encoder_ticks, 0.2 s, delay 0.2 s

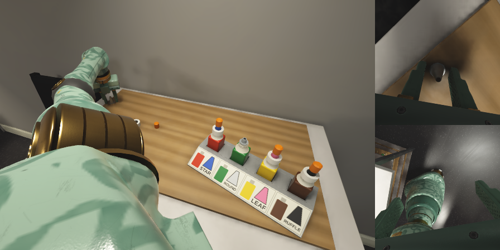R joints 144 70 -113 123 -109 122 -158, 366 -319 267, 0 1 -100, -22 -98 -1, 110. L joints 154 112 -119 36 86 -95 39, 108 857 27, 3 17 -98, 99 -16 0, 35. Torso joints 314. Base. Head 63 42. Camera 113 75 497, 33 66 -67, 89 -45 0
3683,2845,761,3449,813,3441,254,110,3798,3317,698,2454,3031,964,2495,35,314,0,0,2048,2768,2525

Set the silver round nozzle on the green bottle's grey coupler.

3683,2845,761,3449,813,3441,254,110,3799,3316,697,2452,3031,964,2494,12,314,0,0,2048,2768,2525
